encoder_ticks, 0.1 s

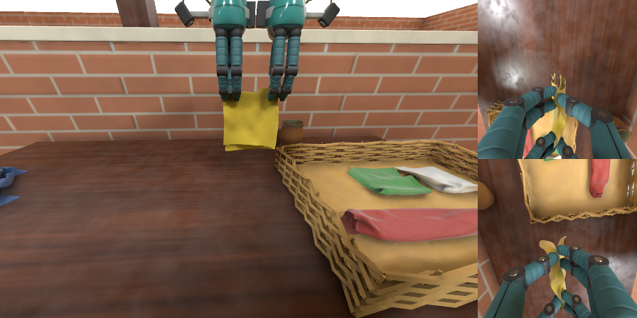R joints 118 39 -103 73 -61 76 49, 540 -75 225, 1 0 -100, -100 -1 -1, 0, tips 0 -7 144, 12 7 146, -12 9 146. L joints 103 29 -73 66 95 -94 -121, 536 16 224, 0 0 -100, 100 2 0, 0, tips 0 8 143, 12 -9 145, -12 -8 145. Torso joints 479. Base. Head 0 29. Camera 198 0 260, 88 0 -48, 0 -100 0
3389,2493,871,2873,1358,2915,2606,0,0,-7,144,12,7,146,-12,9,146,3220,2383,1221,2795,3133,977,670,0,0,8,143,12,-9,145,-12,-8,145,479,0,0,2048,2048,2374

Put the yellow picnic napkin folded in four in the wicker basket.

3389,2493,871,2874,1358,2914,2607,0,0,2,139,12,-1,143,-12,0,142,3220,2386,1222,2798,3133,977,672,1,0,1,140,12,-2,142,-12,-2,142,479,-1,-35,2051,2048,2374
